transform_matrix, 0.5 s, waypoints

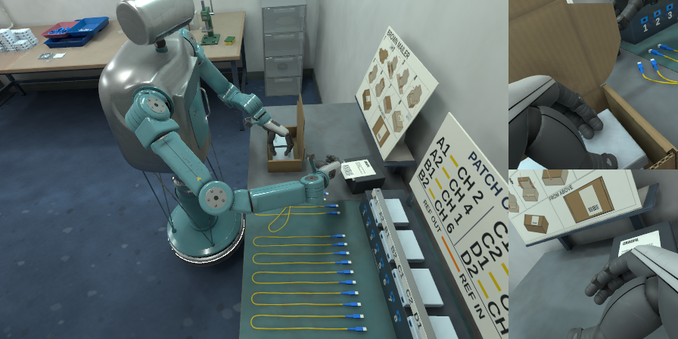R 595 -164 920, -21 91 -36, 97 15 -18, 42, tips 15 19 124, 21 75 125, 4 76 125. L 451 -62 861, 3 -38 -93, -99 9 -7, 30, tips 15 -24 125, 21 -69 125, 4 -69 125. Base. Camera 416 -858 1621, -7 68 -73, 100 2 -7
right matrix: 0.105 0.973 -0.205 0.595 0.387 0.150 0.910 -0.164 0.916 -0.175 -0.361 0.920; gripper: 0.042; thumb: 0.015 0.019 0.124; index: 0.021 0.075 0.125; middle: 0.004 0.076 0.125
left matrix: -0.109 -0.993 0.034 0.451 -0.922 0.088 -0.377 -0.062 0.371 -0.072 -0.926 0.861; gripper: 0.030; thumb: 0.015 -0.024 0.125; index: 0.021 -0.069 0.125; middle: 0.004 -0.069 0.125
base: 0.000 0.000 0.000

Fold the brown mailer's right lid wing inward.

right matrix: 0.058 0.951 -0.304 0.552 0.402 0.256 0.879 -0.143 0.914 -0.174 -0.367 0.920; thumb: 0.015 0.018 0.125
left matrix: -0.102 -0.994 0.034 0.450 -0.922 0.082 -0.378 -0.061 0.373 -0.070 -0.925 0.852; gripper: 0.031; index: 0.021 -0.070 0.125; middle: 0.005 -0.070 0.125
